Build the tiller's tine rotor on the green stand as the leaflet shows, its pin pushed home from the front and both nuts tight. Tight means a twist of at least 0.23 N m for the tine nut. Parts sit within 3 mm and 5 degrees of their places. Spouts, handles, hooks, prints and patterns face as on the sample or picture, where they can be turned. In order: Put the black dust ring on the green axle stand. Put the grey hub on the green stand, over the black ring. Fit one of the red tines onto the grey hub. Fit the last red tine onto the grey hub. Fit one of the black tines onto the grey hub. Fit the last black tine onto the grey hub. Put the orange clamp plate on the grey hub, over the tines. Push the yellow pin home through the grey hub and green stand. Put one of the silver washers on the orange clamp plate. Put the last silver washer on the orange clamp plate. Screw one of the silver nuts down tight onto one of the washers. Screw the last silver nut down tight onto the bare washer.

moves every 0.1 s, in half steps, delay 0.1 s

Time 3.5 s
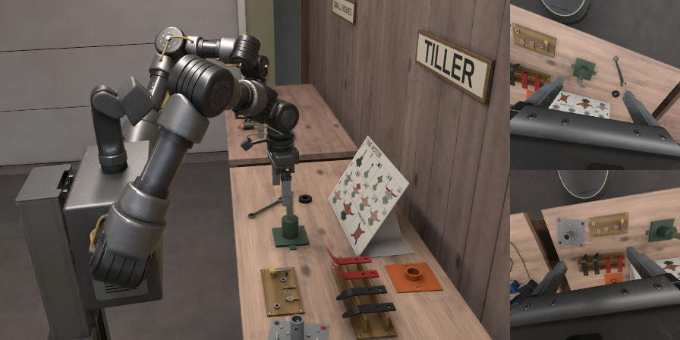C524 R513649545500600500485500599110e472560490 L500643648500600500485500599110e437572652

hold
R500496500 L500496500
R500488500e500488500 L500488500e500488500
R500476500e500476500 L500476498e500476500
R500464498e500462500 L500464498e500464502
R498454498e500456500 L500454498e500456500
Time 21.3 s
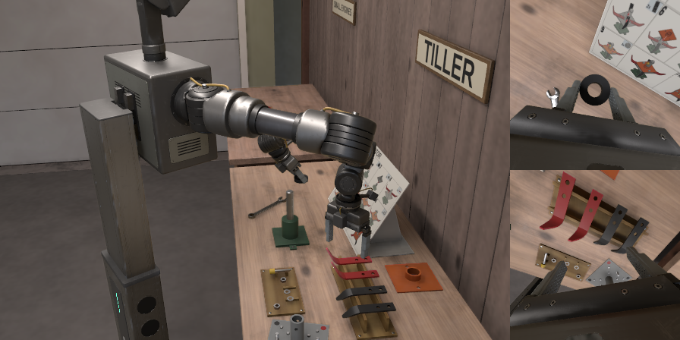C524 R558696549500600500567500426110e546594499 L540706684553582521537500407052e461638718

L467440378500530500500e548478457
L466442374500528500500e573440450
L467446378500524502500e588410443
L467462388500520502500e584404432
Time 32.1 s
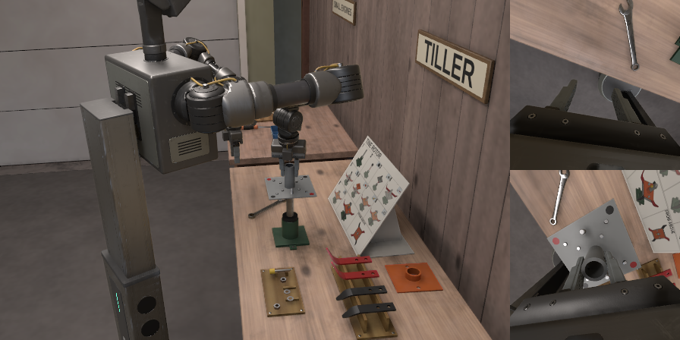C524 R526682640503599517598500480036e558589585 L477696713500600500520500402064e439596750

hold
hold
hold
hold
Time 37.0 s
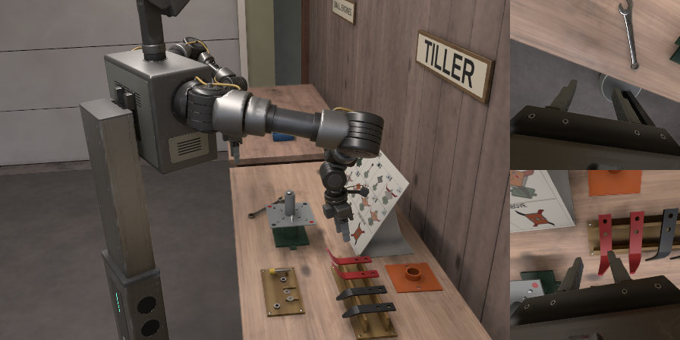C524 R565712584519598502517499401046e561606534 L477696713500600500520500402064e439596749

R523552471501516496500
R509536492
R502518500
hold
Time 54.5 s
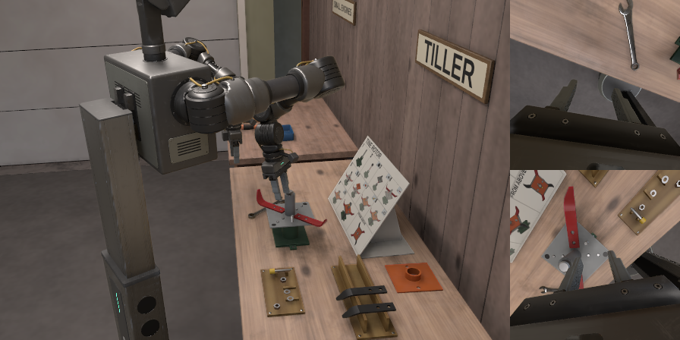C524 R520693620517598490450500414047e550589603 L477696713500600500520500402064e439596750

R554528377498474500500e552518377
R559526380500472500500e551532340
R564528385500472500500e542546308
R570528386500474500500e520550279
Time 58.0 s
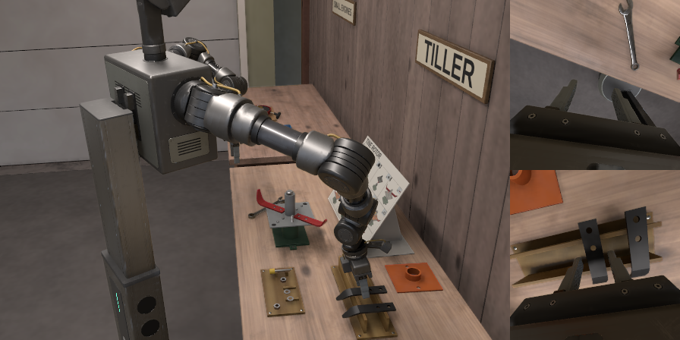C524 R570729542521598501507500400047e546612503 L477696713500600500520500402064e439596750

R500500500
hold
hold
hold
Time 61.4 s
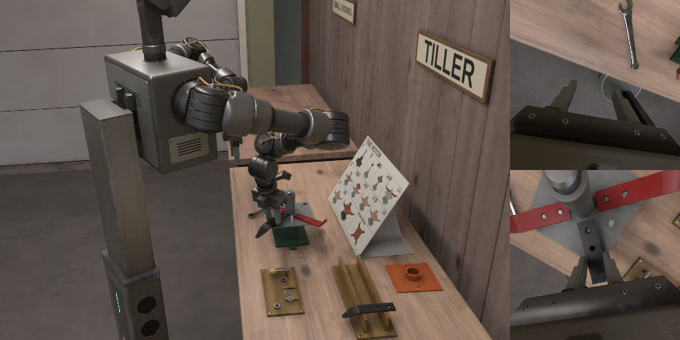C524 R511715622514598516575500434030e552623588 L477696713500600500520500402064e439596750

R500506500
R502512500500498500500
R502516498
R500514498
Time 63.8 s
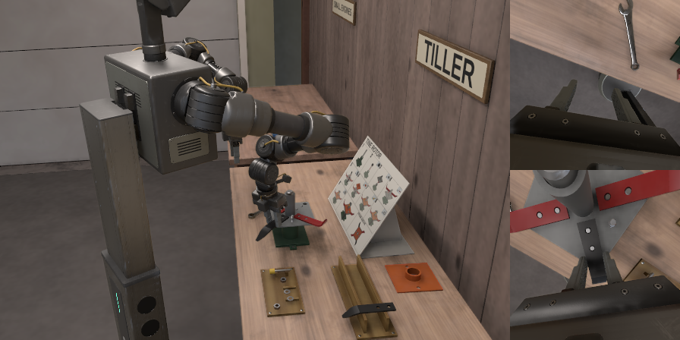C524 R511718622514598516575500434030e552625586 L477696713500600500520500402064e439596750

hold
hold
hold
R500496498
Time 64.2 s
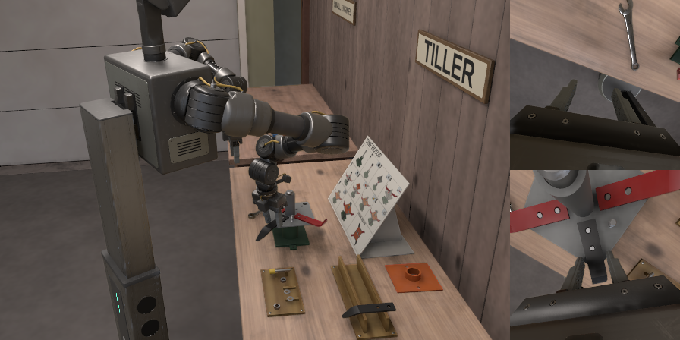C524 R511718622514598516575500434041e552625586 L477696713500600500520500402064e439596750

R502482498
R506466489500502500500
R521460465500504502500
R542464434500510502506
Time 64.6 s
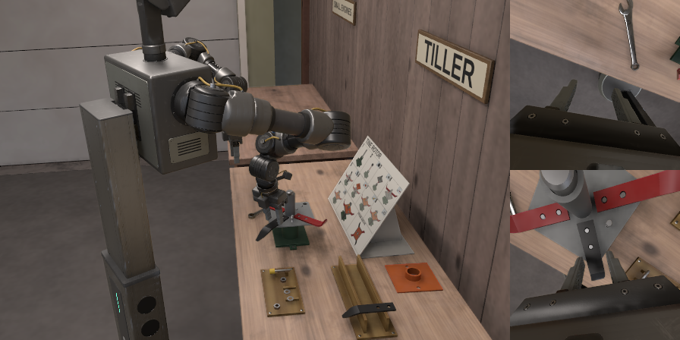C524 R512714621514598516575500434041e553622586 L477696713500600500520500402064e439596750

R558476406500516500500
R569486390498520500500
R572496385498524502500e525478334
R572502385498528502500e511476324
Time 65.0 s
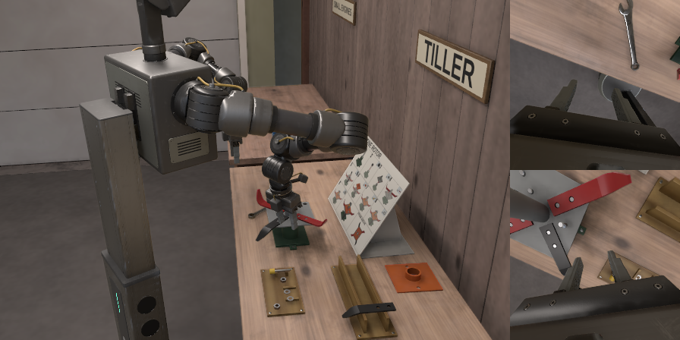C524 R524709602515598513567500425047e560617565 L477696713500600500520500402064e439596750

R570504386500530500500e491478326
R570504386500530500500e473476330
R572504385500530500500e461472339
R574504385500532500500
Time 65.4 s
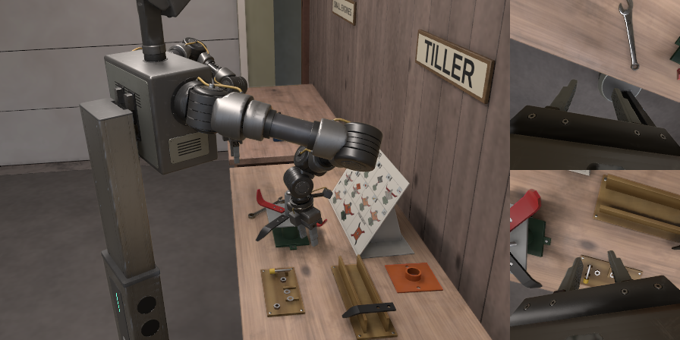C524 R538710578517598510550500413047e558612530 L477696713500600500520500402064e439596750

R572504385500532500500
R570504386500532500500
R572506385500532498500
R571506387500528498500
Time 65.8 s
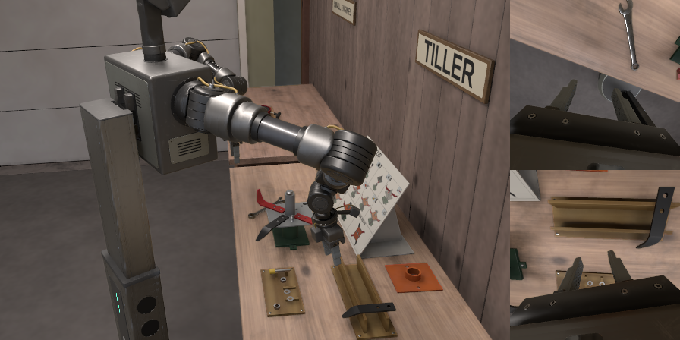C524 R552711554518598506529501404047e547606502 L477696713500600500520500402064e439596750

R571510387500526498500
R570516392500524498500
R562526404500518498500
R549534422500514498500e492498491
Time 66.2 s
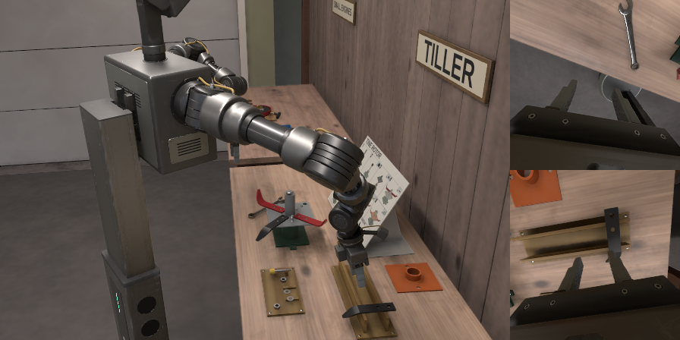C524 R566714532520598502511500401047e537603488 L477696713500600500520500402064e439596750

R527540454
R515538483
R501524496
R500508500
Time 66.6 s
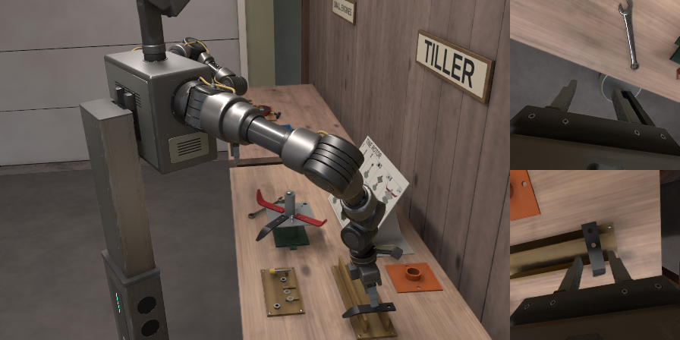C524 R572722523520598501507500400047e536604488 L477696713500600500520500402064e439596750

hold
hold
hold
hold
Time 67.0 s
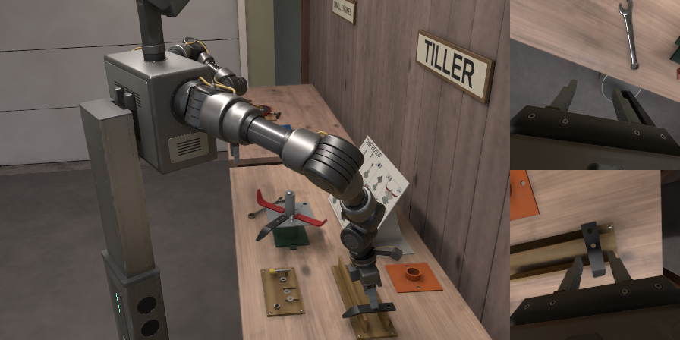C524 R571722523521598501507500400047e537604489 L477696713500600500520500402064e439596750

R500516502500502500500
R500530502
R498536500500502500500
R498530500
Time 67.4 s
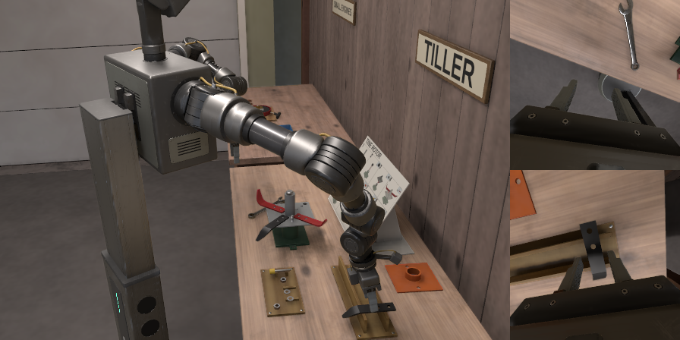C524 R571726523521598501506500400047e538606490 L477696713500600500520500402064e439596750

R500518500
hold
R500500500
R500500500500500500474
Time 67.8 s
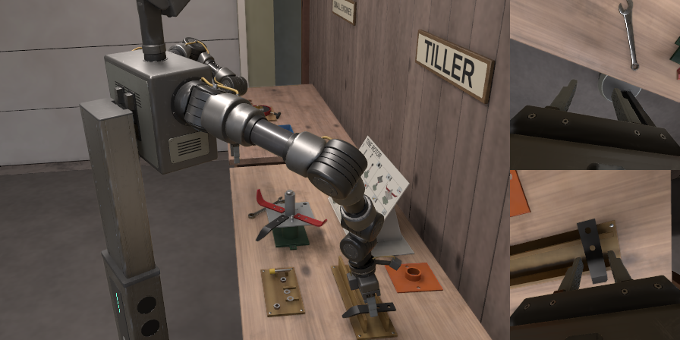C524 R571729523521598501506500400047e539608492 L477696713500600500520500402064e439596750

hold
hold
hold
hold
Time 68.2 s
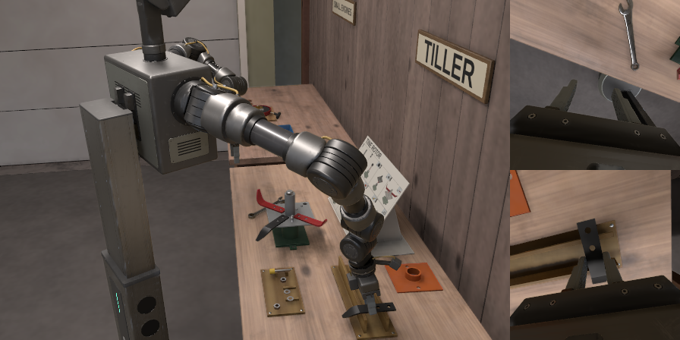C524 R571729523521598501505500400030e539608492 L477696713500600500520500402064e439596750

hold
R500480500
R500458500
R497430507
R491414516500504500500
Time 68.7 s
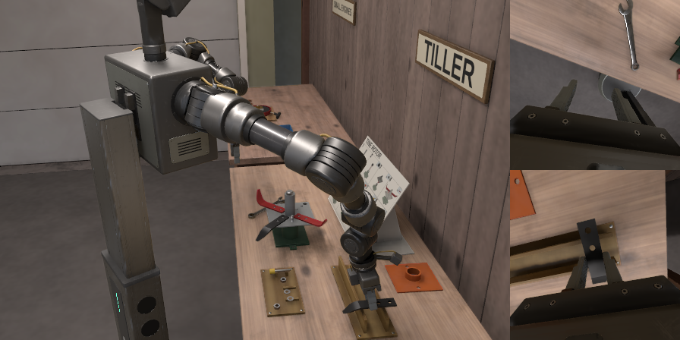C524 R571724523520598501505500400030e538606490 L477696713500600500520500402064e439596750

R478414551500516500500
R462426585500528500500
R455442609500538500500e550496557
R452454614498544500500
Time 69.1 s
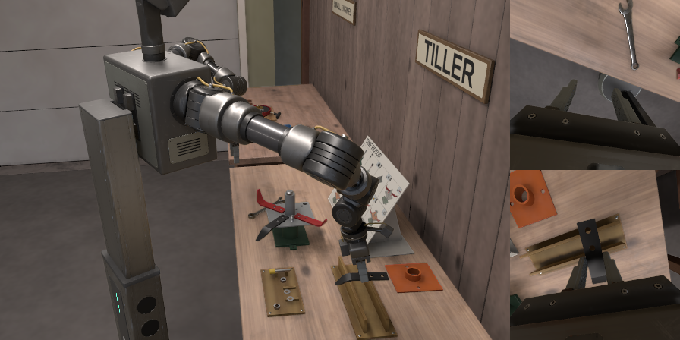C524 R566708535521598499492500400030e536601488 L477696713500600500520500402064e439596750

R452460616498550500500
R450464614500554502500
R450466614500556502500e577494656
R450468614500558500500e573466679
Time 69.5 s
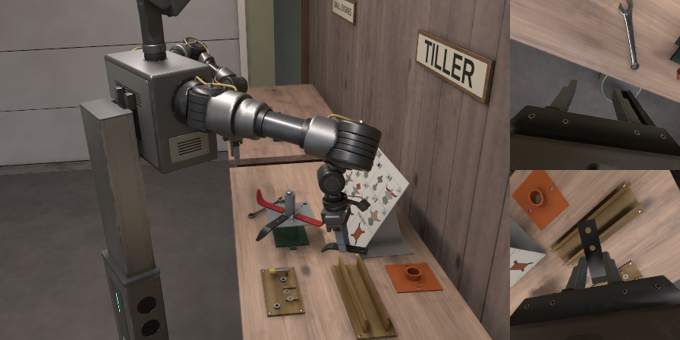C524 R557700558519598492458501409030e551602508 L477696713500600500520500402064e439596750

R456466615498562500500e557452688
R461464616498564500500e536442685
R465466617498564500500e516452666 Le500502500
R468466615500564500500e499454645
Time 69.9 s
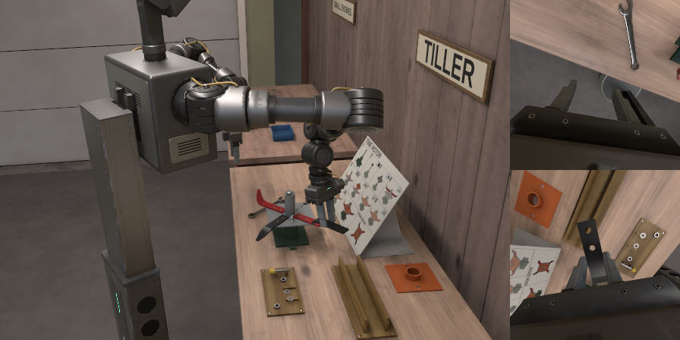C524 R549693581514598484424500435030e563594544 L477696713500600500520500402064e439596750

R472466614500564500500e488454631
R477464615500564500500e481462616
R479466619502564500500e475464605
R484468620502564500500e469468598
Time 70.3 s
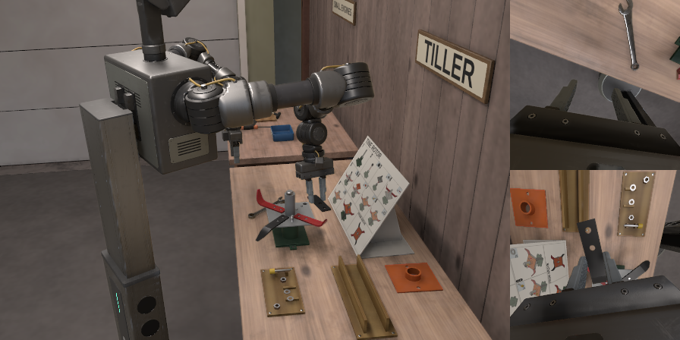C524 R544686605505598479403500475030e562585572 L477696713500600500520500402064e439596750

R490468622502562500500e469480588
R490470622500560500500e468496582
R492480622500558500500e464514583
R491498624502556500500
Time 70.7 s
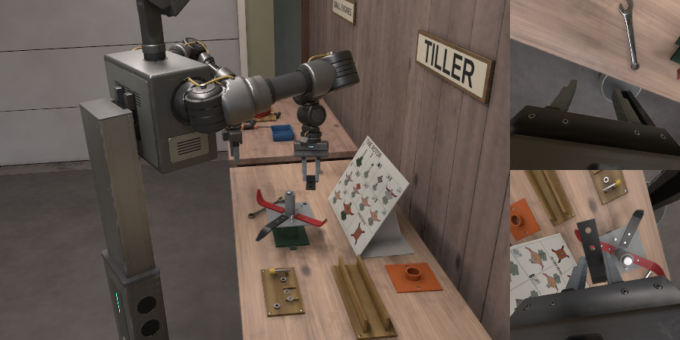C524 R542680633495598479403500523030e554582595 L477696713500600500520500402064e439596750

R493532616502552500500
R492566602502548500500
R496598572500544500500
R499616545502538498500
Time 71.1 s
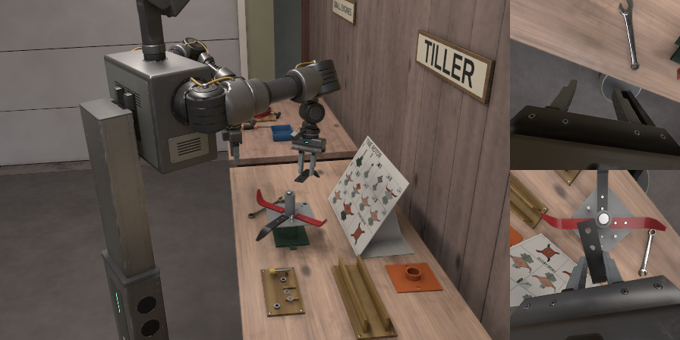C524 R541688652488598482415499552030e547591608 L477696713500600500520500402064e439596750

R500616518502526498500
R501600504502514498500
R502576498
R502554498
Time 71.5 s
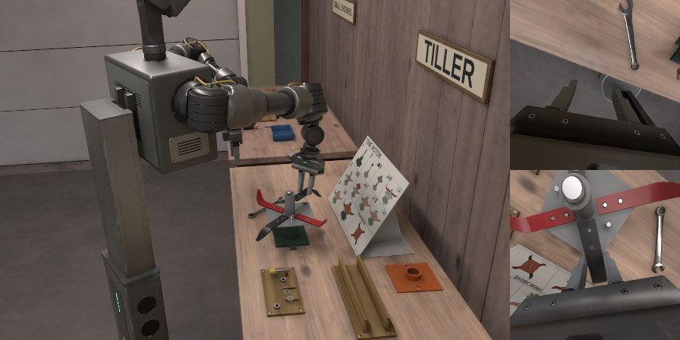C524 R541711656486598484425500566030e538612616 L477696713500600500520500402064e439596750

R502528500
R500510498500500500500
hold
hold
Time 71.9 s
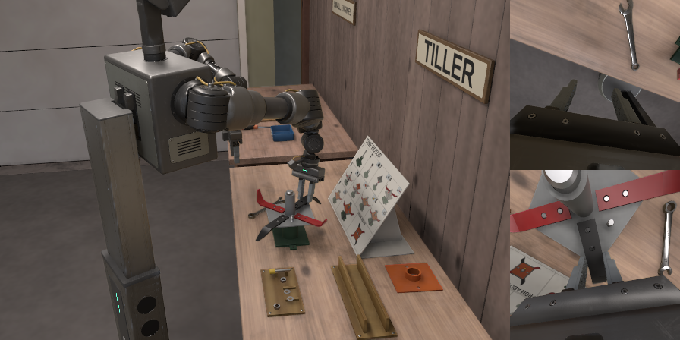C524 R540715656486598484425500566030e536615617 L477696713500600500520500402064e439596750

hold
hold
hold
R500496500
hold
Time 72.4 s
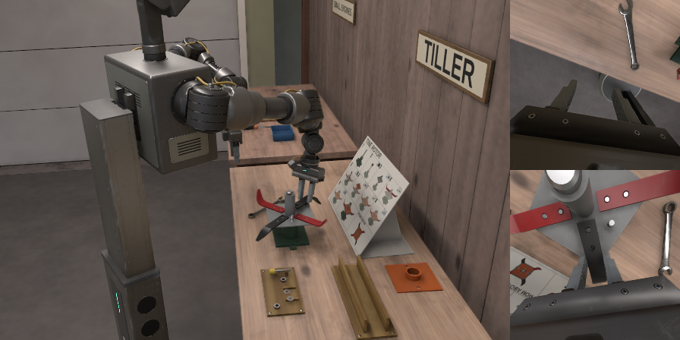C524 R541715656486598484425500566030e536615617 L477696713500600500520500402064e439596750

hold
hold
R500506500
R500514500500502498500
